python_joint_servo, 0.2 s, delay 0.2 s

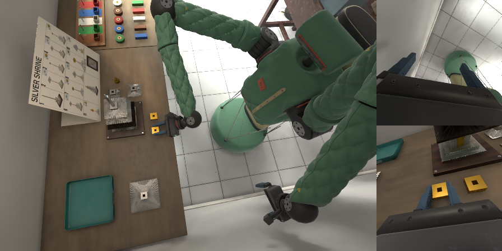R joints 109 26 -117 122 -144 90 117, 767 -31 19, 87 -20 -46, -22 -98 0, 35. L joints 167 -11 141 137 26 43 123, 439 456 130, 0 0 -100, 0 -100 0, 110. Torso joints 380. Base. Camera 772 230 880, -19 -25 -95, -92 38 9
right.servo_j([1.909, 0.451, -2.037, 2.127, -2.511, 1.572, 2.050])
right.gripper.move(0.035)
left.servo_j([2.915, -0.199, 2.452, 2.388, 0.449, 0.747, 2.144])
left.gripper.move(0.110)
torso.move(0.380)
base.move(0.000, 0.000, 0.000)

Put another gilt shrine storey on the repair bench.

right.servo_j([1.909, 0.451, -2.037, 2.125, -2.510, 1.570, 2.049])
right.gripper.move(0.054)
left.servo_j([2.914, -0.200, 2.453, 2.387, 0.449, 0.748, 2.145])
